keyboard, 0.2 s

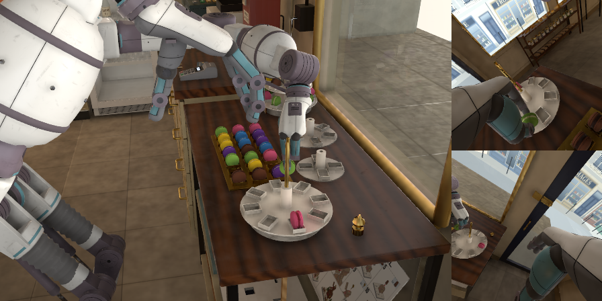R -42 260 618, -1 100 0, 100 1 3, 119, tips 21 -14 152, 30 130 154, 6 130 155. L 145 592 1031, -1 100 0, 10 0 99, 8, tips 21 -37 153, 24 -77 155, 9 -55 81. Base. Camera 1563, -2 47 88, 100 4 0

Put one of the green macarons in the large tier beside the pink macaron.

L> d25 f1 s44 e7 x8
